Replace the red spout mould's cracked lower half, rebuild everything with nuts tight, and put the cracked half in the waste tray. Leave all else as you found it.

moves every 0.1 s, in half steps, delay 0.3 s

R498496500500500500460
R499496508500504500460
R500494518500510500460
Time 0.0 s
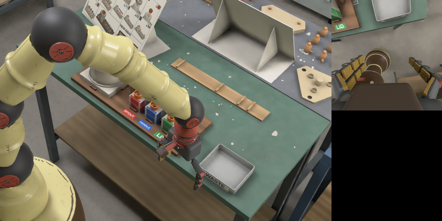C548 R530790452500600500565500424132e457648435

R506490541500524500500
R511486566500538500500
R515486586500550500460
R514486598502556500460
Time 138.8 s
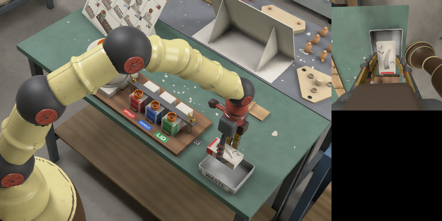C548 R570802484501600500436501423055e488672454

R516530486
R514546485
R507554491
R500552496
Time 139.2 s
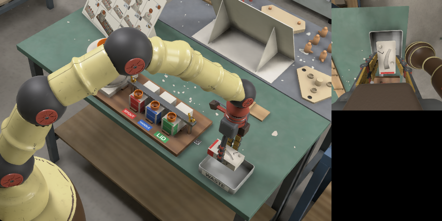C548 R572804483501600501436501423055e491675453

R498536500
R496522500
R496510500
R496510500500500500515
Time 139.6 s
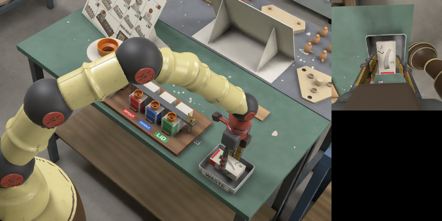C548 R574816481500600501436501423055e496681454

R498504500500500500512
R498500500
hold
hold
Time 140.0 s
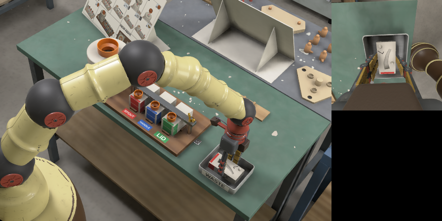C548 R574820481501600501436501423055e497683454

hold
hold
hold
hold
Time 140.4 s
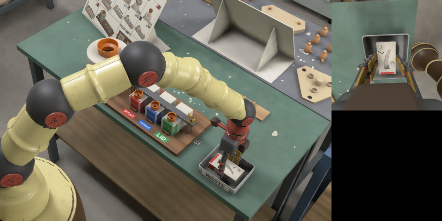C548 R574820481501600501436501423067e497683454

hold
R496480502
R494458499
R487430493
R472412481498500500523
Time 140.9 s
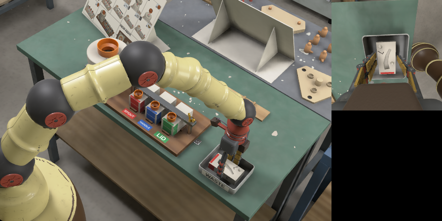C548 R574818481501600501436501423067e497682454

R453404469
R440408461
R434412457
R436414457
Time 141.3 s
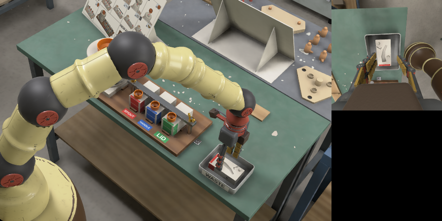C548 R567800477502600501436501423067e487670450

R438416457
R442422462
R457442471500500502500
R474464483502500502500
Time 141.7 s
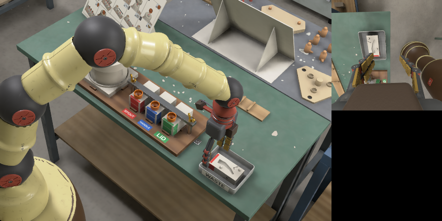C548 R555785469502600501436502423091e471656443

R487484493
hold
hold
hold
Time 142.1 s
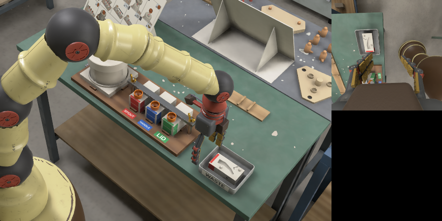C548 R549776464501600502436502423090e463651439

hold
hold
hold
R498496500
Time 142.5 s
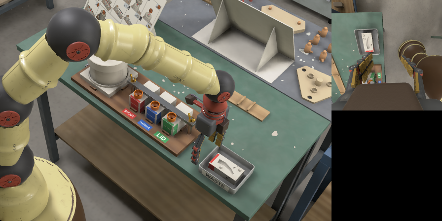C548 R549777464501600502436502423090e463651439

hold
hold
hold
hold
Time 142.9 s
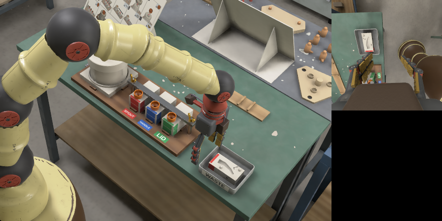C548 R549776464501600502436502423090e463651439

hold
hold
hold
hold
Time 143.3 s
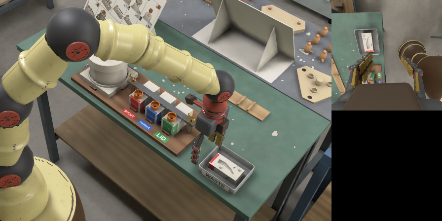C548 R549776464501600502436502423090e463651439

done
